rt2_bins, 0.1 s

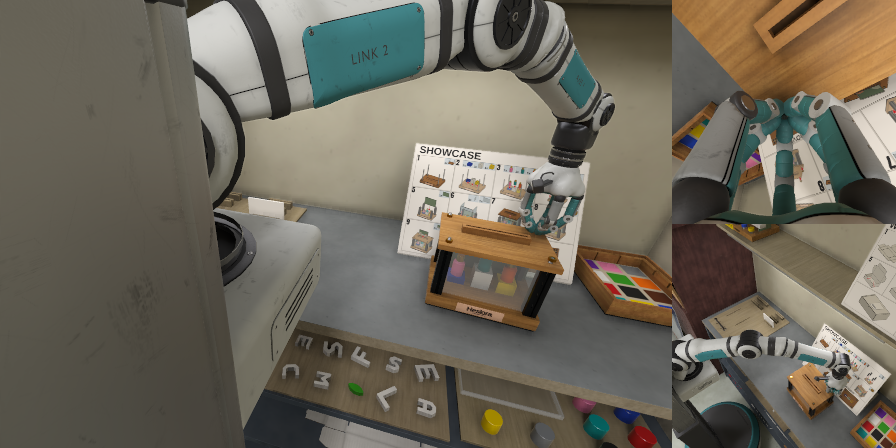R 598 -496 177, 0 0 -100, 100 -3 0, 8, tips 0 -12 145, 12 -4 145, 7 9 145, -6 10 145, -11 -3 145. Base. Camera -132 -192 486, 86 20 -46, 25 -97 6

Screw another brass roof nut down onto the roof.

0 128 128 128 127 128 89 255 128 128 128 128 128 128 128 128 128 128 128 128 128 128 128 128 128 128
